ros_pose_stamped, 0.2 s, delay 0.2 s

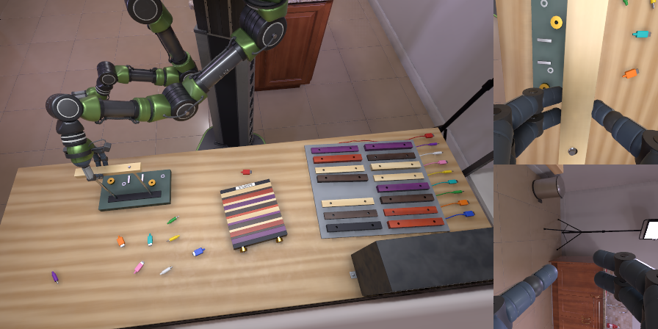R 359 -552 967, 62 -74 -26, 17 -20 97, 34, tips 0 -26 146, 12 25 146, -12 25 146. L 643 -153 1127, 1 2 -100, 91 41 2, 22, tips 0 21 145, 12 -18 145, -12 -18 145. Base. Camera 878 432 1923, -45 -15 -88, -32 95 0
right_pose: {position: {x: 0.3587, y: -0.5523, z: 0.9673}, orientation: {x: 0.745, y: 0.273, z: 0.208, w: 0.572}}
right_gripper: {position: 0.0343}
right_thumb: {thumb_x: 0.0000, thumb_y: -0.0265, thumb_z: 0.1458}
right_index: {index_x: 0.0115, index_y: 0.0249, index_z: 0.1465}
right_middle: {middle_x: -0.0115, middle_y: 0.0249, middle_z: 0.1465}
left_pose: {position: {x: 0.6433, y: -0.1527, z: 1.1265}, orientation: {x: -0.542, y: -0.841, z: -0.013, w: 0.000}}
left_gripper: {position: 0.0220}
left_thumb: {thumb_x: 0.0000, thumb_y: 0.0207, thumb_z: 0.1448}
left_index: {index_x: 0.0115, index_y: -0.0185, index_z: 0.1453}
left_middle: {middle_x: -0.0115, middle_y: -0.0183, middle_z: 0.1453}
base: {forward: 0.0000, left: 0.0000, turn_left: 0.000}

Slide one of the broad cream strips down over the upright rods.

right_pose: {position: {x: 0.3591, y: -0.5524, z: 0.9672}, orientation: {x: 0.745, y: 0.273, z: 0.208, w: 0.572}}
right_gripper: {position: 0.0340}
right_thumb: {thumb_x: 0.0000, thumb_y: -0.0261, thumb_z: 0.1449}
right_index: {index_x: 0.0115, index_y: 0.0243, index_z: 0.1464}
right_middle: {middle_x: -0.0115, middle_y: 0.0243, middle_z: 0.1464}
left_pose: {position: {x: 0.6431, y: -0.1528, z: 1.1285}, orientation: {x: -0.541, y: -0.840, z: -0.028, w: -0.009}}
left_gripper: {position: 0.0073}
left_thumb: {thumb_x: 0.0000, thumb_y: 0.0017, thumb_z: 0.1378}
left_index: {index_x: 0.0115, index_y: -0.0029, index_z: 0.1394}
left_middle: {middle_x: -0.0115, middle_y: -0.0033, middle_z: 0.1403}
